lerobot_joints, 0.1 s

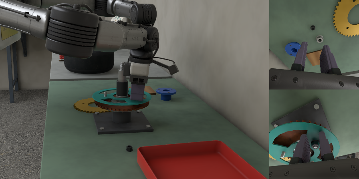R joints 80 41 -93 103 85 -84 -111, 502 -182 109, -7 1 -100, -12 -99 0, 23. L joints 86 22 -91 92 86 -87 -41, 534 45 161, 0 0 -100, -92 38 0, 30. Torso joints 372. Base. Camera 419 -1238 418, 7 96 -27, 100 -6 3
{"right_j1.pos": 80.3, "right_j2.pos": 40.9, "right_j3.pos": -92.7, "right_j4.pos": 102.7, "right_j5.pos": 84.7, "right_j6.pos": -84.4, "right_j7.pos": -111.2, "right_grip.pos": 24, "left_j1.pos": 85.8, "left_j2.pos": 21.5, "left_j3.pos": -91.4, "left_j4.pos": 92.4, "left_j5.pos": 86.0, "left_j6.pos": -87.2, "left_j7.pos": -41.3, "left_grip.pos": 32, "t1.pos": 371.6, "forward.pos": 0.0, "left.pos": 0.0, "turn_left.pos": 0.0}

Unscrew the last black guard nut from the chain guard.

{"right_j1.pos": 79.0, "right_j2.pos": 42.7, "right_j3.pos": -91.0, "right_j4.pos": 104.0, "right_j5.pos": 84.2, "right_j6.pos": -83.3, "right_j7.pos": -84.4, "right_grip.pos": 24, "left_j1.pos": 85.8, "left_j2.pos": 21.6, "left_j3.pos": -91.4, "left_j4.pos": 92.5, "left_j5.pos": 86.0, "left_j6.pos": -87.2, "left_j7.pos": -41.3, "left_grip.pos": 32, "t1.pos": 371.4, "forward.pos": 0.0, "left.pos": 0.2, "turn_left.pos": 0.0}
